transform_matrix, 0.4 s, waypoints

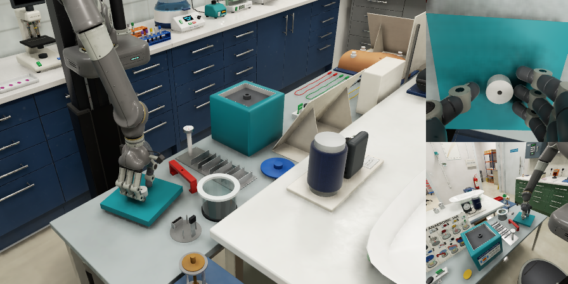R 508 -121 63, 1 -2 -100, 39 -92 2, 51, tips 0 -38 176, 30 36 178, 0 36 178, -30 36 178. Camera 1503 -563 868, -68 52 -52, 62 78 -4
matrix: 0.921 0.390 0.006 0.508 0.390 -0.921 -0.023 -0.121 -0.004 0.024 -1.000 0.063; gripper: 0.051; thumb: 0.000 -0.038 0.176; index: 0.030 0.036 0.178; middle: 0.000 0.036 0.178; ring: -0.030 0.036 0.178

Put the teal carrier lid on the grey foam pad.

matrix: 0.924 0.382 0.005 0.508 0.382 -0.924 -0.015 -0.121 -0.001 0.016 -1.000 0.060; gripper: 0.022; thumb: 0.000 -0.022 0.173; index: 0.030 0.026 0.177; middle: 0.000 0.026 0.177; ring: -0.030 0.027 0.177
